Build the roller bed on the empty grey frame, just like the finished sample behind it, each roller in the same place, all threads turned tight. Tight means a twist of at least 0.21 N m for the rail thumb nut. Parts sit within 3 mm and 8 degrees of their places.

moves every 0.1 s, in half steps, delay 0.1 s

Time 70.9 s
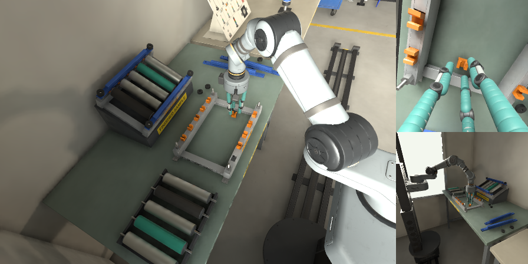C553 R519690421500600500418500442034e537578379

R497526500
R499518501
R500510500
R500502500500502500500
R500500500
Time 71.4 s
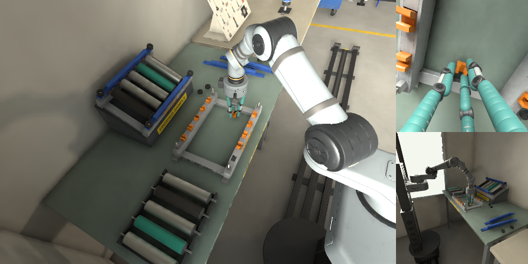C553 R519695421500600500418500443026e537582380

R500500500500500500487
hold
hold
hold
hold
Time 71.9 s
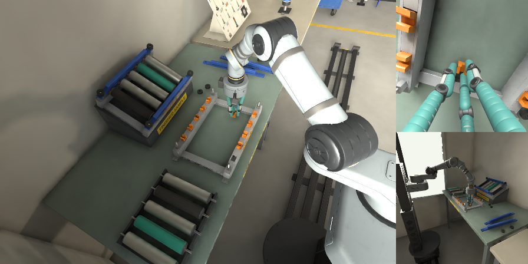C553 R519695421500600500418500443020e536582380

hold
R500500500500500500492
hold
hold
R500482492500490500500
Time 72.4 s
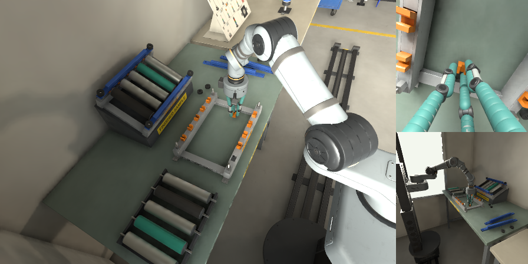C553 R519695421500600500418500443019e536582380

R497462480500478500500
R495454452500460500500
R492458424499446499500
R489464407499440499500
R489470401499438499500
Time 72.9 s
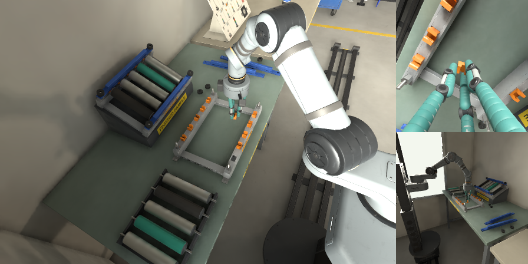C553 R518686408499600501442500419019e536571373

R490474402499436499500
R489476404499436499500
R489478401497438497500
R489478401497438497500
R488480402497438500500
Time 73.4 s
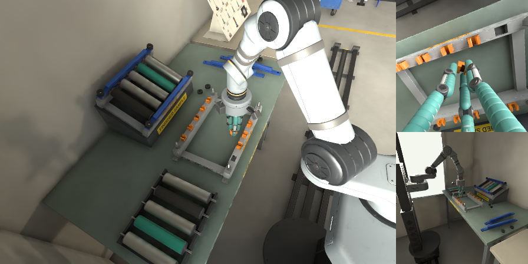C553 R515679381500600501498501400019e533557355

R488486402497440500500
R490504414499444499500
R493520428499450499500
R496528456499466499500e477514486
R499528484499482501500
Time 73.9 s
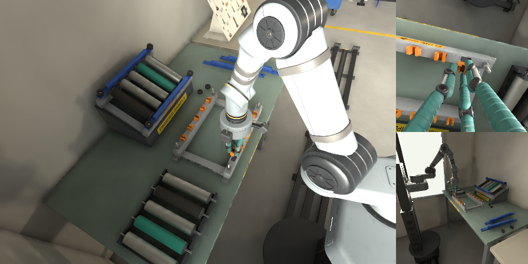C553 R513679358500600501549500413019e528551341

R499516499
R500504503500498500500
hold
hold
R500502500
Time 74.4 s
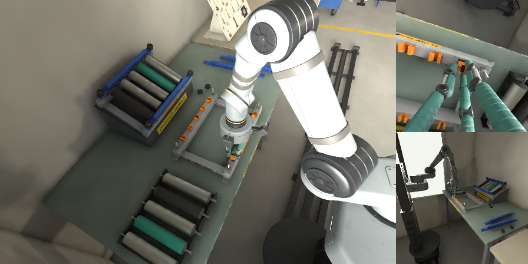C553 R512682357500600500553500415019e526553341

R500506500
R503508500
R501510499
R500510500
R500510500
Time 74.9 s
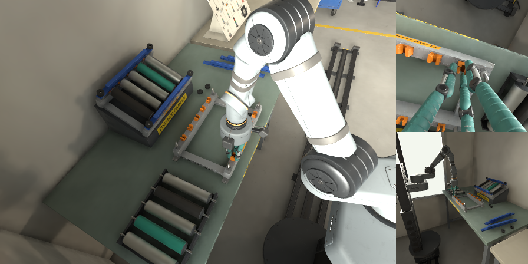C553 R513684357500600500553500415019e526554342

R500512500
R500510500
R500508500
R500506500
hold
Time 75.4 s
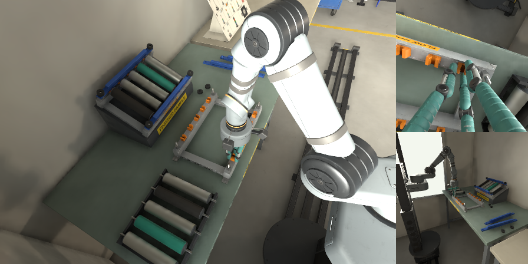C553 R513686357500600500553500415019e524556344

hold
R500502500500500500511
hold
hold
hold
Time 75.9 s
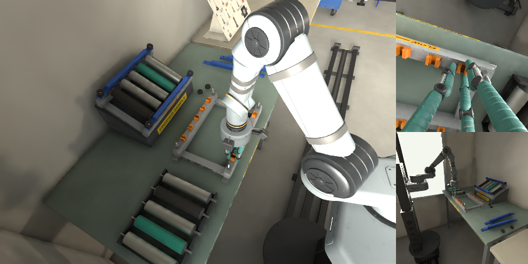C553 R513687357500600500553500415028e524556344

hold
hold
R500488500500506500500
R499470499500514500500
R490452493500532500534
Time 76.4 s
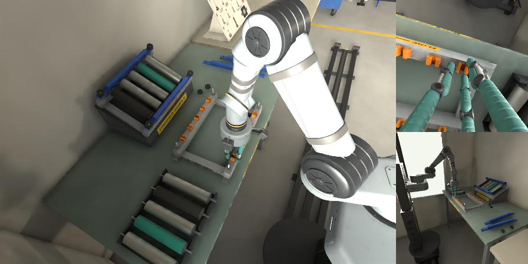C553 R513685357500600500550500414031e525556343

R476440484500554500500
R458444477500570500500
R442462467499574499500
R434482462499574499500
R429496460500574500500
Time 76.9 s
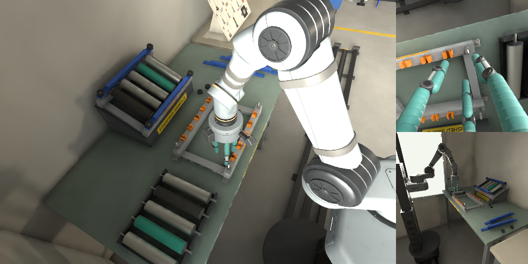C553 R502672351500600500496500400059e527549330

R428504459501576501500
R429508457501576501500
R431512459500574503500
R429514460500574503500
R429516460500574500500
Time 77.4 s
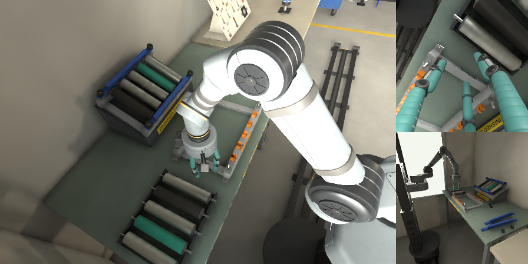C553 R483674339500600500431500427065e516554320

R431518459500574500500
R435524463500572503500
R444532469500568503500
R462536479500554503500
R482532490501534501500
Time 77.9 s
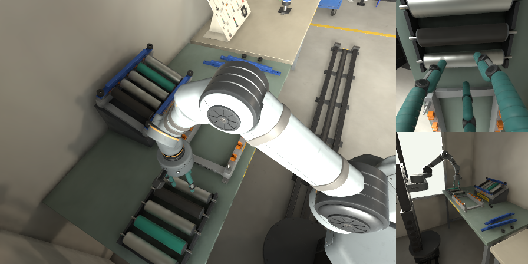C553 R466681329501600499401501486065e504564313

R496520499501518501500
hold
hold
R500500500
hold
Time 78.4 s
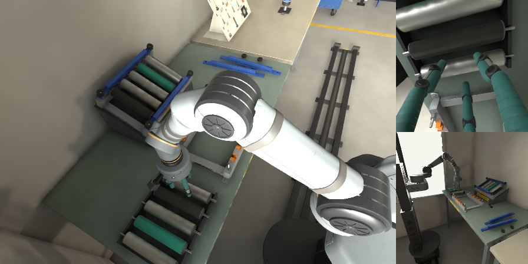C553 R465684329500600500400500497065e502568312

R501506499
R501518496500498500500
R501530496
R500538497
R500532500
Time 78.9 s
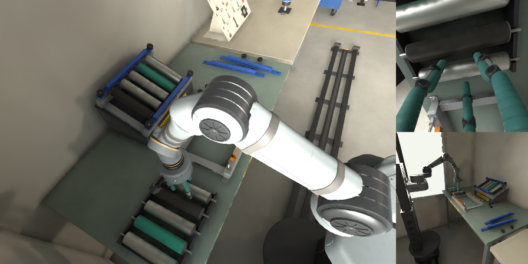C553 R465689328500600500400500497065e501570312

R500524500
R501512501500498503500
R500504500
R500500500500500500500
R500500500
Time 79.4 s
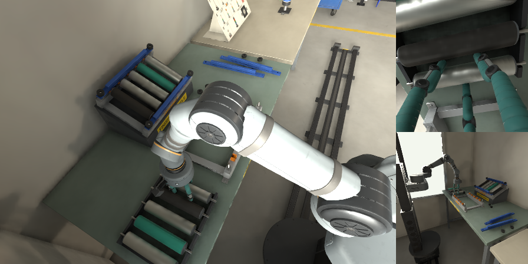C553 R465694328499600500400499496065e499574313

R500500500500500500484
hold
hold
hold
hold
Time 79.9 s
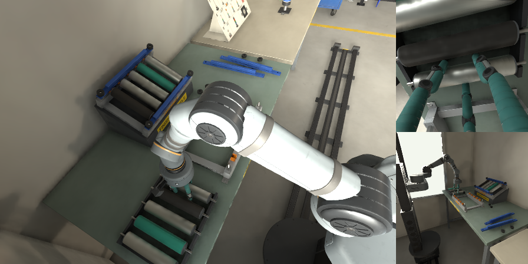C553 R465694328500600500400500496057e499574313

hold
hold
hold
R500500500500500500490
hold
hold
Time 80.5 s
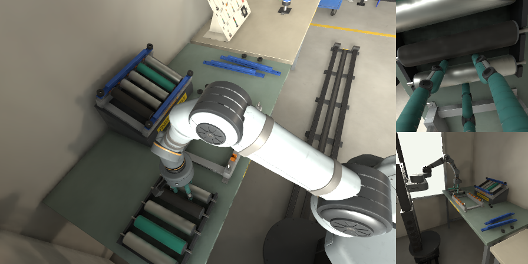C553 R465694328500600500400500496056e499574313

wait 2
R500478500
R501456504
R511438523
R524430544
R535440567
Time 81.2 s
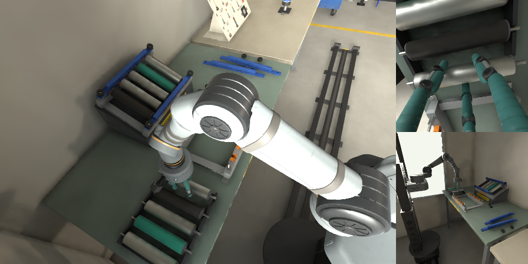C553 R466686330499600500400499496056e502568313

R544458581
R548472588
R549480592
R549488592
R549494592e528504557
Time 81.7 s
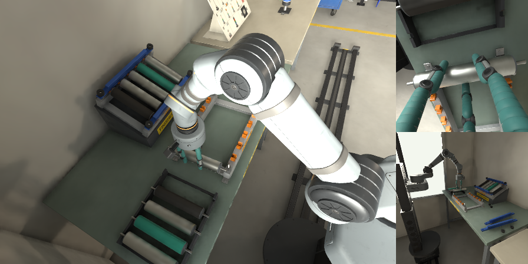C553 R477675351499600500400499496056e512560326

R549496592e528510554
R551496594e528510559
R549498592
R551498594
R549498592
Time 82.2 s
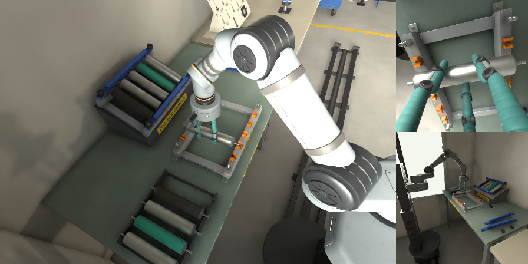C553 R491674377500600500400500496056e520562343

R549498592
R548498591501500499500
R549496592
R549500592
R548504591
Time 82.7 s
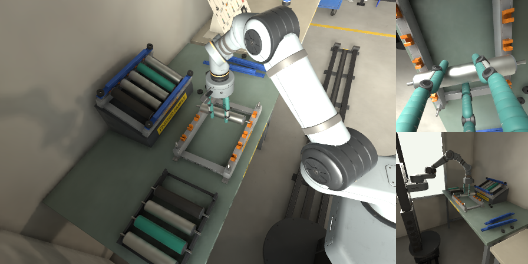C553 R504674403500600500400500496056e528567361

R542516579
R534528562
R518532535
R506526511
R499514499
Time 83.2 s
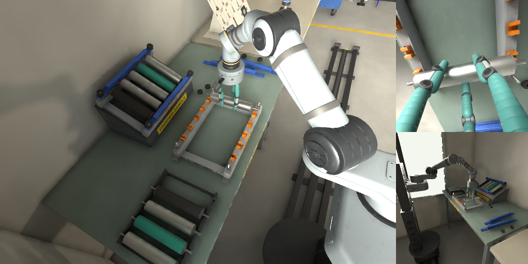C553 R514680422500600499400500496056e535576376

hold
hold
hold
R500498500
R499500499
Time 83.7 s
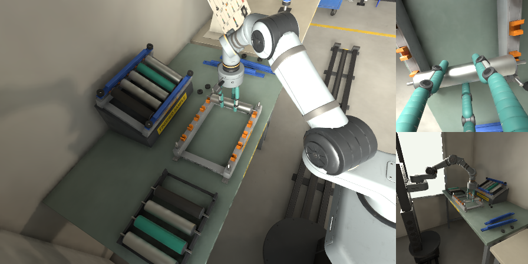C553 R514682422500600500400500496056e535577376

R499504499
R499506499
R500506500
R500508500
R500508500
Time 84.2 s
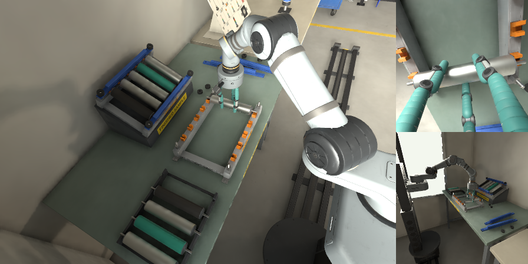C553 R514683422500600500400500496056e535578376

R500508500
R501508499
R501508499
R500508500
hold
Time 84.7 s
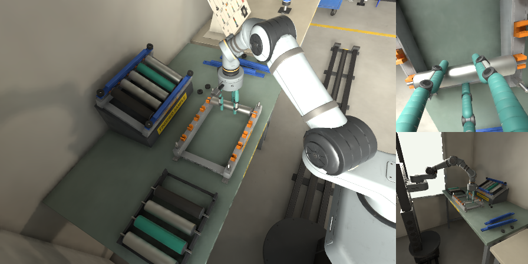C553 R514686421500600500400500496056e534580377

hold
hold
R501500499499502501510
R500500497500502500508
R500500497499500499500
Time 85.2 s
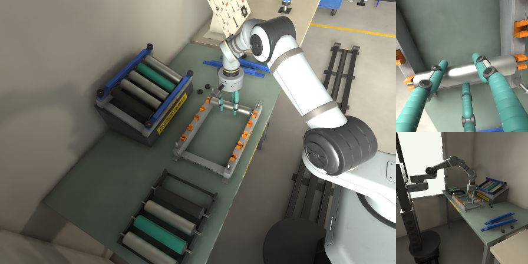C553 R514687422499600500400499497061e534580377

hold
R500490500
R500468500
R490452482
R475450452
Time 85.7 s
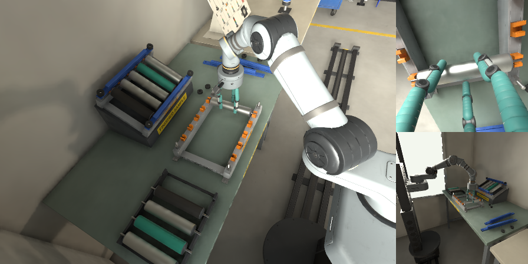C553 R514682421500600500400500496064e535578376

R461460426
R452476412
R448490405
R448498405
R449500404
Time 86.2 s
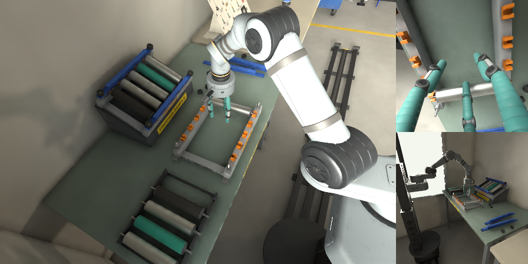C553 R502675399500600500400500496064e528567361

R449500404
R448502405
R448502408
R448502405
R448500405
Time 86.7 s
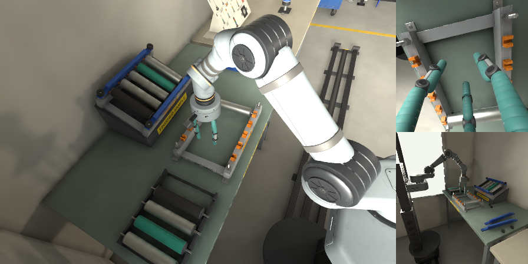C553 R488675373500600500400500496064e519562343

R449500404
R448502405
R448502405
R448502405e473508431
R448502405
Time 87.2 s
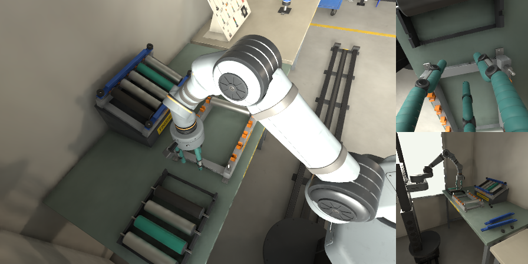C553 R474676347500600500400500496064e511561325

R449500404
R449500407
R448502408
R448502405
R448502405
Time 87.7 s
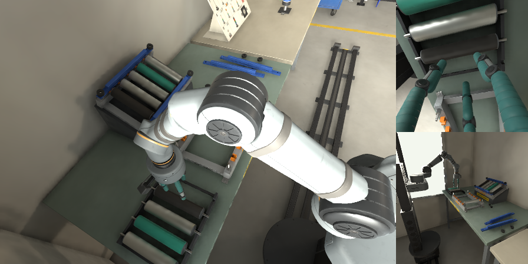C553 R460676320501600500400500496064e503564307

R449502407
R448502405
R451510411
R455522418
R468530439
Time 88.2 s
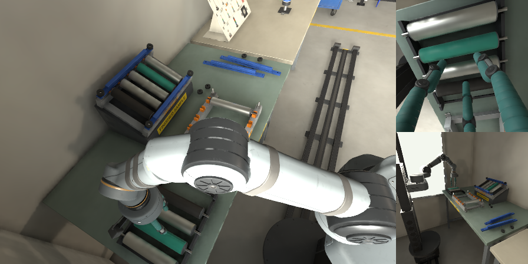C553 R447678295501600500400501496064e496571291

R483532469
R494524494
R499510501
hold
hold
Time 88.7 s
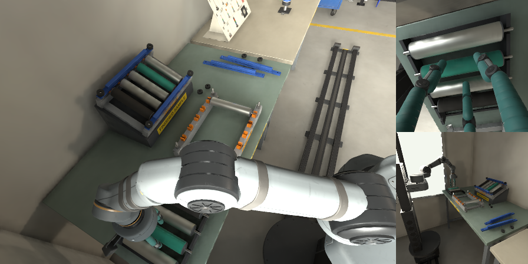C553 R443683288500600499400500496064e493578286

hold
R504512499
R507528496503500500500
R507538496
R503538497
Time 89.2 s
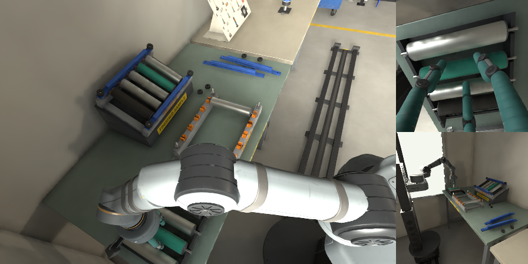C553 R444687288500600500400500496064e492579286

R500530500
R500520500
R500510500
hold
hold
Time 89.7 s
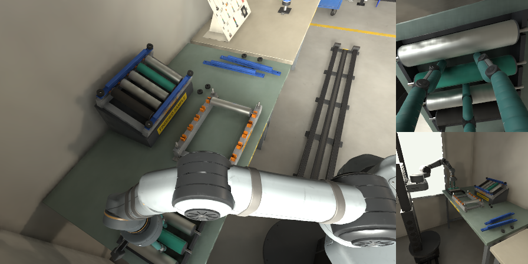C553 R444693288500600501400500496064e491583285

R500498500500500500484
hold
R500500500
hold
hold
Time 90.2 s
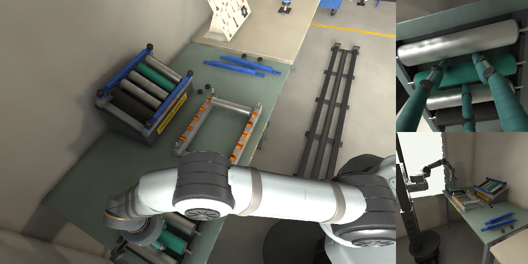C553 R445693288500600501400500496057e491583285

hold
hold
hold
R500478500
R503454506
R515436530
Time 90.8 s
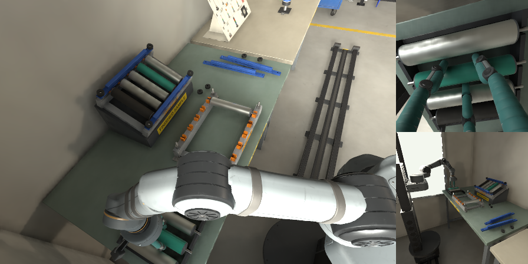C553 R445692288500600501400500496056e491582285

R534432560
R542444582
R548462591
R551478594
R549484595
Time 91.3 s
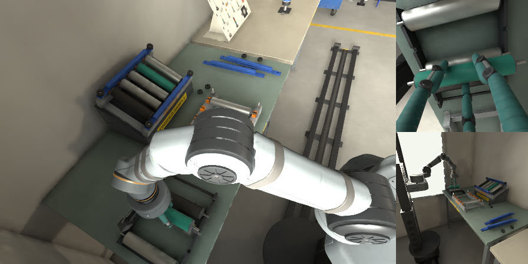C553 R453678304499600500400499496056e499568295

R551490593
R551494594
R551494596500500500500e527492558
R551494596
R551494594
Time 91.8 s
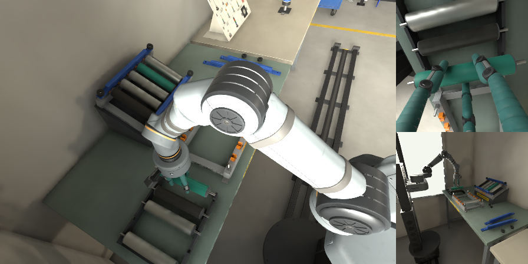C553 R466676330500600500400500496056e506562312

R552494595
R552496595
R551496596
R549496595
R551494593
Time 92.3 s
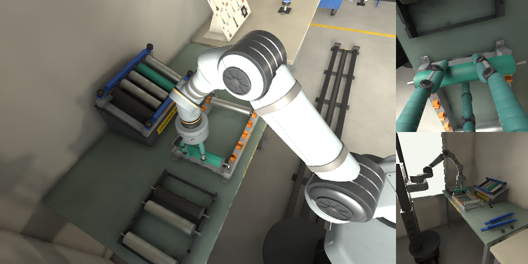C553 R480675357500600500400500496056e514561329

R551494593
R551496596
R551496596
R551494594
R549496592
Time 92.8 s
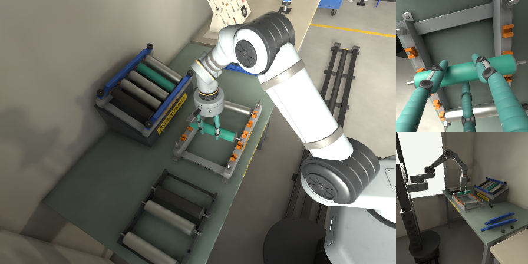C553 R494675383500600500400500496056e522563348

R549500592
R544514584
R535526567
R520530537
R506526511
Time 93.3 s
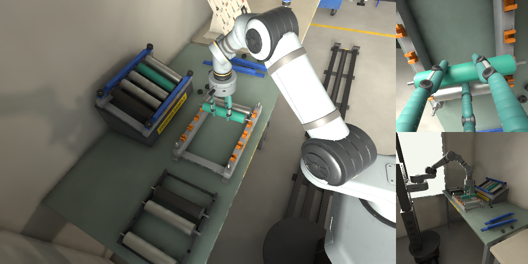C553 R506678407500600500400500496056e529570365

R499514499
hold
hold
hold
hold
